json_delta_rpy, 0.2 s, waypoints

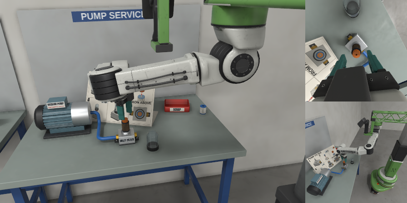R 708 316 1007, 0 -1 -100, -85 52 0, 66. Base. Camera -266 331 1508, 90 -14 -42, -16 -99 -3

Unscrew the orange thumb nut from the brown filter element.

{"arm": {"position": {"x": 4.0, "y": 5.1, "z": -25.4}, "rotation": {"roll": 0.5, "pitch": -0.4, "yaw": -12.0}}}
